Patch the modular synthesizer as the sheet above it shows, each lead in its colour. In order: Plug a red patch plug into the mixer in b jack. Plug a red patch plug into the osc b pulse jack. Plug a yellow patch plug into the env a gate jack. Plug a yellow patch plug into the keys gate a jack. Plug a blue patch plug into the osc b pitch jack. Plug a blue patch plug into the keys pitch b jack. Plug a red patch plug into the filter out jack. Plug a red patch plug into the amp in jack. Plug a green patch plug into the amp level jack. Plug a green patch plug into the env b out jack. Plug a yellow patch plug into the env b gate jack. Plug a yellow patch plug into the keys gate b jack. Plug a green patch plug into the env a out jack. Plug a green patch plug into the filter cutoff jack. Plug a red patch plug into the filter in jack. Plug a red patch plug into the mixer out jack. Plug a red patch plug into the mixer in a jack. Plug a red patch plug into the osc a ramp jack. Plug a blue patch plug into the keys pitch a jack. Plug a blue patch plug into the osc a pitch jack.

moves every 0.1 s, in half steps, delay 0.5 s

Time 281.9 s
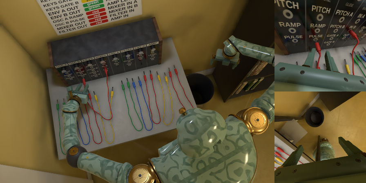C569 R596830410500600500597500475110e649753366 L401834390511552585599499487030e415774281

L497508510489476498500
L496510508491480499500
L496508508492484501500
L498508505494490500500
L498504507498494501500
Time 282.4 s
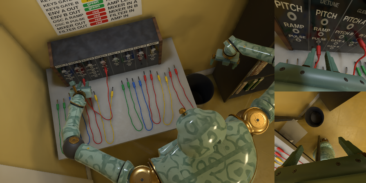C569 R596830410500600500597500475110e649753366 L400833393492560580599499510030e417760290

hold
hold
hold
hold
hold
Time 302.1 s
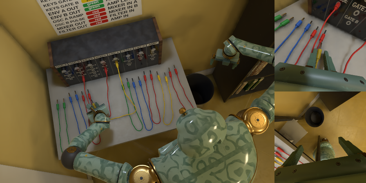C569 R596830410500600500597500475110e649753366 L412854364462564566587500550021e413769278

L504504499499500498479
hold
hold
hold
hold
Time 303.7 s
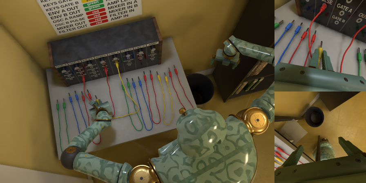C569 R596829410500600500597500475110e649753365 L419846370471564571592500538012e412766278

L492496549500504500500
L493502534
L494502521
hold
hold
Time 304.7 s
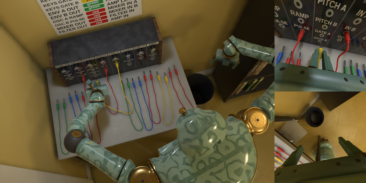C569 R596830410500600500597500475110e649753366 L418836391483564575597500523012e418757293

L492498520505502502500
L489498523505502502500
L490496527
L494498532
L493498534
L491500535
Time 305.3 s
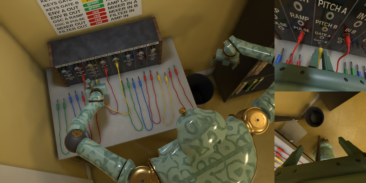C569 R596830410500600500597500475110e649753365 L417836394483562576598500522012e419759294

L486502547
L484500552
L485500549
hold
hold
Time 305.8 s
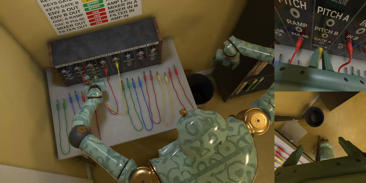C569 R596829409500600501597500475110e649753366 L415835399484563576598499521012e423759299

hold
L496502512
L500502500
L502500489
L504500486
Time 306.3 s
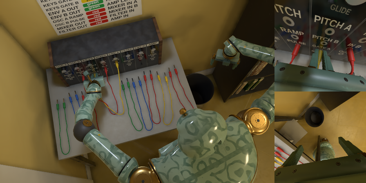C569 R596829410500600500597500475110e649753366 L414835405484562577598500521012e426759304

hold
hold
hold
L504500486499502498510
L504500486499502498506
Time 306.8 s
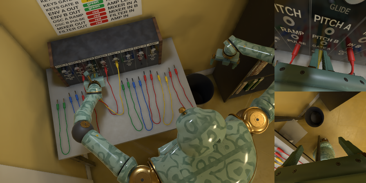C569 R596830411500600500597500474110e649753365 L414835405483561577598500521012e424760302

L502498489500500500500
hold
hold
L502498495496498499500
L504496488493496498481
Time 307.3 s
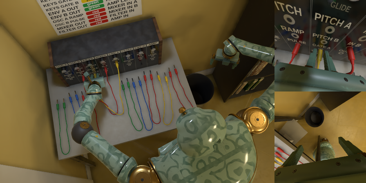C569 R596829410500600500597500475110e649753366 L414835403484561578598500521019e424760301

hold
hold
L501498502
L499500509498500501500e508504512
L496500518e513504514
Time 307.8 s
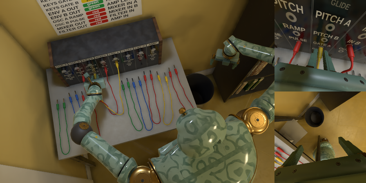C569 R596830410500600500597500475110e649753365 L415835403483563576597500523012e424758302

L493500523e514508516
L493500522
hold
hold
L496498514
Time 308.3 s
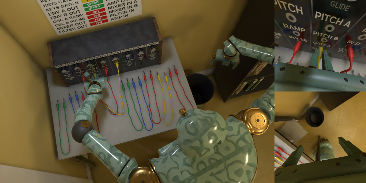C569 R596829410500600500597500475110e649753366 L415835403482564575597500523012e425758303

L499498503
L503498490
L503498490
hold
L504496492
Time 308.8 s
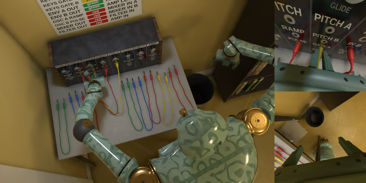C569 R596829410500600500597500475110e649753366 L414835404482565574597500523012e426758304

hold
L504496492500502500511
hold
L502494495502500499500
L502492495
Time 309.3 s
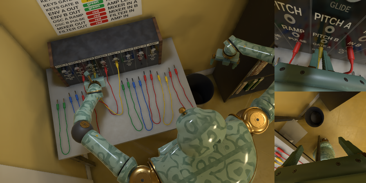C569 R596830410500600500597500475110e649753365 L415835404482564575597501523012e425759302

L504486488
L507470470
L512460454
L516450435e459474429
L522450423
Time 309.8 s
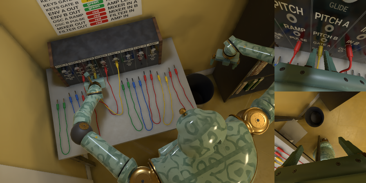C569 R596830410500600500597500475110e649753365 L415835402482564575597500523023e423758301

L532458419
L542466426
L561484443
L579500458
L595516474
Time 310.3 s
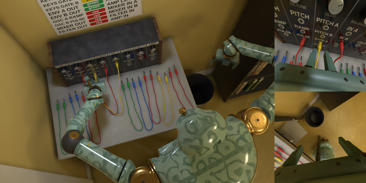C569 R596830410500600500597500475110e649753365 L418825389482564575597500523023e415752287

L602524484
L606526487
L606526487
L604528488
L602532488
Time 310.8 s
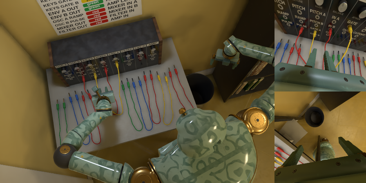C569 R596829410500600500597500475110e649753365 L435823375482564575597500523023e412753279

L589534495
L573538504e540538554
L547544520
L522548535
L503544541
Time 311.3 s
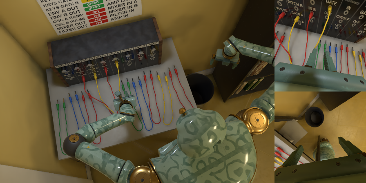C569 R596829410500600500597500475110e649753365 L462830372482564575597500523023e419763293

L493540542499502498500
L492528532
L493518522
L497508510
hold
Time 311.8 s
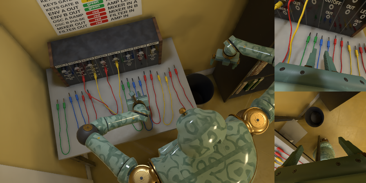C569 R596830410500600500597500475110e649753365 L473841378482564575597500523023e428772303

hold
hold
L500502506
L497508516
L495514529
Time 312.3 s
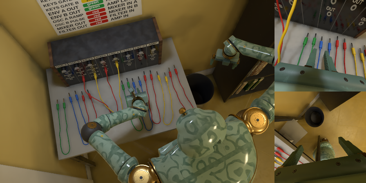C569 R596830410500600500597500475110e649753365 L472846383483564575598500522023e430774305

L494520538498498501500
L493524542
L495528540
L494528532
L496524520
L497516510
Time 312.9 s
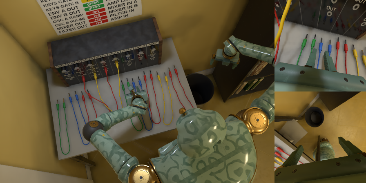C569 R596830410500600500597500475110e649753365 L471849389483564575597500523023e433775308

L499512503
hold
L500502500
hold
L500500500500500500477
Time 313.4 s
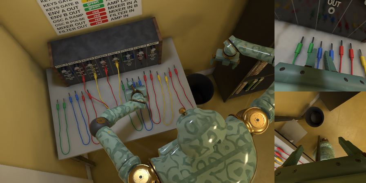C569 R596830410500600500597500475110e649753365 L470855396482564574597500523023e438779311

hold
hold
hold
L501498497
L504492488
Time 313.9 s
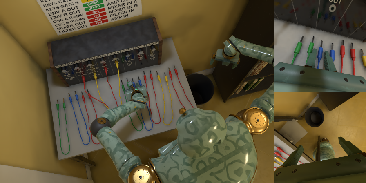C569 R596830410500600500597500475110e649753365 L470856396482564574597500523012e439779311

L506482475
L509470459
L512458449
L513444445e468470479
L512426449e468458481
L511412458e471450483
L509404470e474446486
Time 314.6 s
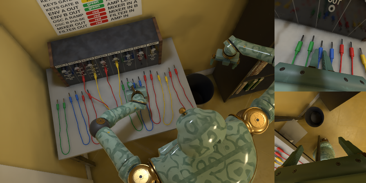C569 R596830410500600500597500475110e649753365 L471854393482564574597500523012e436778309

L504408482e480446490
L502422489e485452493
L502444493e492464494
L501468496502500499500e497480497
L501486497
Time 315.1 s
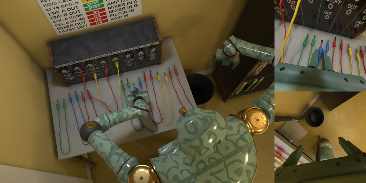C569 R596829410500600500597500475110e649753366 L474836380483565574597500523012e427767304

hold
hold
hold
L489492499
L474486498
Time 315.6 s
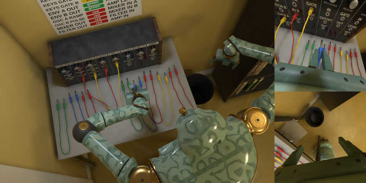C569 R596830410500600500597500475110e649753366 L474822378483564575597500523012e425759303

L451478498
L432474498
L413474498
L402478498
L395486496501500502500
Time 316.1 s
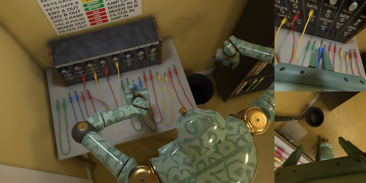C569 R596830410500600500597500475110e649753366 L472820378483564575597500523012e424758301

L395494496
L395500496
L396502498
L393504496
L396504498
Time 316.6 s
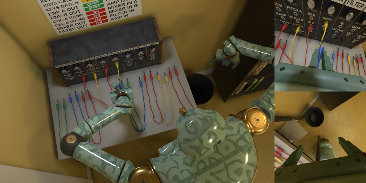C569 R596830410500600500597500475110e649753365 L449815378483564575597500523012e414752285

L398504499e495486480
L406504503
L420502515
L439500525e506498523
L461500534e509502533
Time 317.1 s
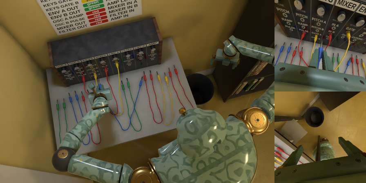C569 R596830410500600500597500475110e649753365 L422816377483564575597500523012e410751273

L478500539e511504538
L488500534e509508533
L493498523e505510521
L497498510
hold
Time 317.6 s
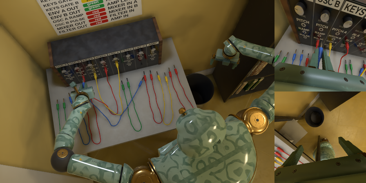C569 R596829410500600500597500475110e649753365 L403816382483564575597500523012e411748276

hold
hold
L498498501497500499500
L497498503495502498500e505492513
L495496510491502499500e508490518
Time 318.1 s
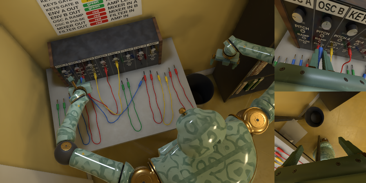C569 R596829410500600500597500475110e649753365 L401816388482564575597500523012e413750281

L494496515491502499500
L492496520491500499500
L491496524493500498500
L491496529e510516524
L490498533
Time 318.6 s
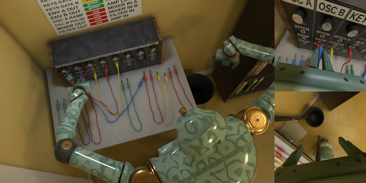C569 R596829410500600500597500475110e649753365 L400816389484567573597500522012e414748283

L488498538
L488498538
L489496536
L488494532
L491494522
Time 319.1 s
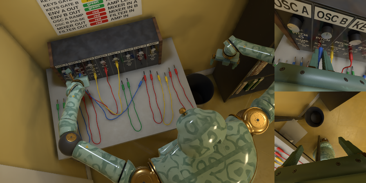C569 R596830410500600500597500475110e649753365 L398815395485571569598500522012e417750290

hold
hold
L493494515
L497494503
L499494492
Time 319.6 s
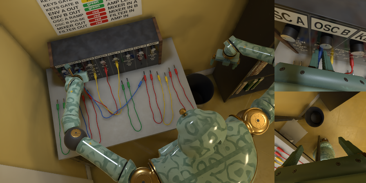C569 R596829410500600500597500475110e649753365 L398815400486572568598499522012e419754295

L501494491
L501494491
hold
hold
L502494493500500500511
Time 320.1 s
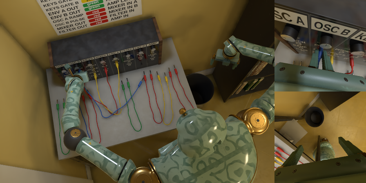C569 R596830410500600500597500475110e649753365 L398816400485571569598500522012e419752294

hold
L501494491
hold
hold
hold
L501496496
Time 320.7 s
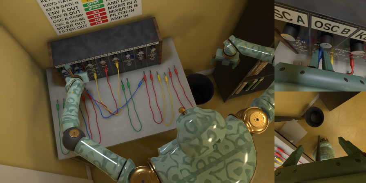C569 R596830410500600500597500475110e649753365 L398816399485571569598500522012e418752294

L502492495
L504484488
L507470472e483488463
L513462458503502501504e477478446
L529464448503504501500
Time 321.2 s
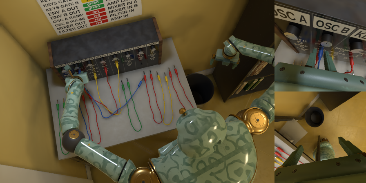C569 R596829410500600500597500475110e649753365 L397815398484571569598500522023e418752292

L547478446502508499500
L569500453502512499500
L586518460502516499500
L597530469502520499500
L601536474504522499500
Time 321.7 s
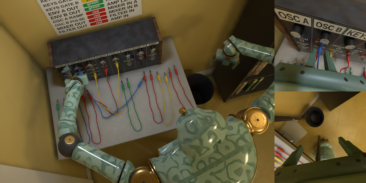C569 R596829410500600500597500475110e649753366 L399809392485570570598500521027e414747283

L602538476504522499500
L601538474504522499500
L601536474504522499500
L603538473504522499500
L601538474503520501500
